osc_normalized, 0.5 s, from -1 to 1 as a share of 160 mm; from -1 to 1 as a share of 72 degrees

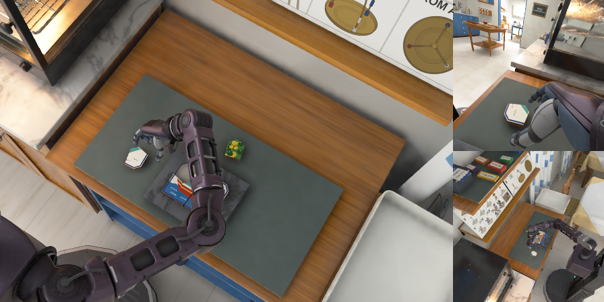R 467 -41 81, -45 5 -89, 11 99 0, 43, tips 13 2 105, 13 76 105, 6 37 62, -8 34 55, -18 33 50. Base. Camera 115 -467 1402, 33 17 -93, 53 -85 3

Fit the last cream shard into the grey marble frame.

[0.047, 0.170, -0.097, -0.002, -0.014, 0.178, -0.06, 0.000, 0.000, 0.000, 0.000, 0.000, 0.000, 0.000, 0.000, 0.000, 0.000, 0.000, 0.000, 0.000, 0.000, 0.000, 0.000, 0.000, 0.000]
